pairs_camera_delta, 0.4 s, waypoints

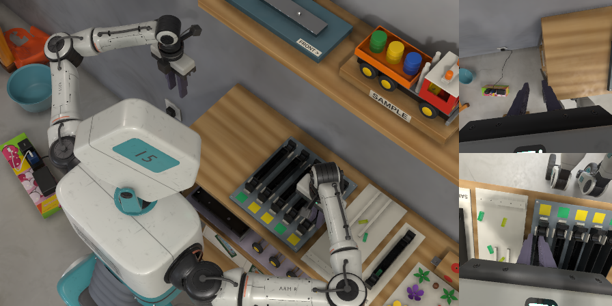R 238 184 1854, 2 50 86, -73 -58 36, 16. L -151 -187 1966, 3 50 86, 74 57 -36, 35. Base. Camera 1734, -2 -50 -86

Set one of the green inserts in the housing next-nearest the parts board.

R: position x=+17 y=+9 z=-50 rotation rx=+0.1 ry=+1.9 rz=+3.4 grip=+1 | L: position x=+1 y=+0 z=+0 | base forward=+0 left=+0 turn_left=+0.0
